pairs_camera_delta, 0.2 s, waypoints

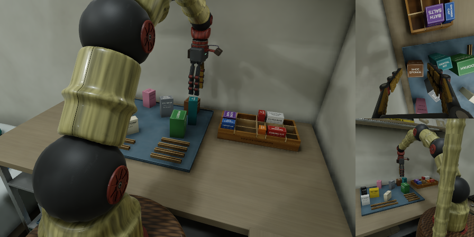R 88 -137 1023, -1 87 49, -41 44 -80, 75. Base. Camera 515, 1 -87 -49

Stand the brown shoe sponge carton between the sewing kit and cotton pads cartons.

position x=-21 y=+4 z=+12 rotation rx=+0.0 ry=+0.1 rz=+0.1 | base forward=+0 left=+0 turn_left=+0.0
